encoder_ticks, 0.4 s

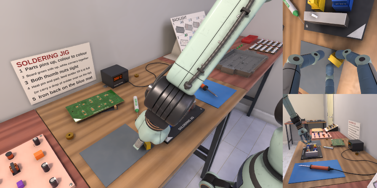R joints -49 8 131 -58 43 -57, 314 208 859, 41 -22 -88, -78 41 -47, 28, tips 0 -22 147, 19 11 147, -19 11 146. Torso joints 153. Base. Camera 81 491 1269, 55 -62 -56, -76 -65 -2
1488,2142,3533,1385,2538,1402,28,0,-22,147,19,11,147,-19,11,146,153,0,0,2048

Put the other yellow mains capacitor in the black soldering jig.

1490,2152,3537,1371,2530,1418,28,0,-22,147,19,11,146,-19,11,146,153,0,0,2048
